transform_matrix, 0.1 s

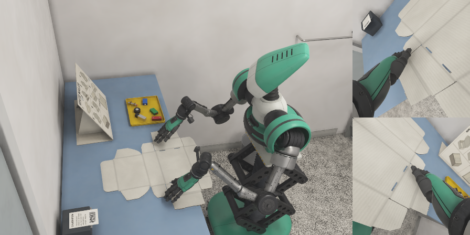R 453 -177 877, -18 0 -98, 98 2 -18, 28, tips 56 104 74, 27 141 100, 4 153 103, -17 141 103, -40 121 88. L 479 195 878, -22 0 -98, -97 7 22, 29, tips 56 -104 74, 27 -142 98, 5 -152 102, -18 -145 98, -40 -121 87. Base. Camera 815 1210 2150, -20 -76 -62, -97 23 3
right matrix: -0.022 0.983 -0.185 0.453 1.000 0.023 0.005 -0.177 0.009 -0.185 -0.983 0.877; gripper: 0.028; thumb: 0.056 0.104 0.074; index: 0.027 0.141 0.100; middle: 0.004 0.153 0.103; ring: -0.017 0.141 0.103; little: -0.040 0.121 0.088
left matrix: -0.068 -0.973 -0.219 0.479 -0.998 0.070 -0.002 0.195 0.017 0.218 -0.976 0.878; gripper: 0.029; thumb: 0.056 -0.104 0.074; index: 0.027 -0.142 0.098; middle: 0.005 -0.152 0.102; ring: -0.018 -0.145 0.098; little: -0.040 -0.121 0.087
base: 0.000 0.000 0.000

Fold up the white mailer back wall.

right matrix: -0.095 0.995 -0.009 0.439 0.995 0.095 0.026 -0.136 0.027 -0.007 -1.000 0.863; thumb: 0.056 0.104 0.075; index: 0.027 0.144 0.096; ring: -0.017 0.145 0.098; little: -0.040 0.122 0.085
left matrix: -0.261 -0.963 -0.061 0.524 -0.965 0.263 -0.019 0.238 0.034 0.054 -0.998 0.868; gripper: 0.028; index: 0.027 -0.143 0.097; middle: 0.004 -0.153 0.103; ring: -0.018 -0.145 0.097; little: -0.040 -0.123 0.084
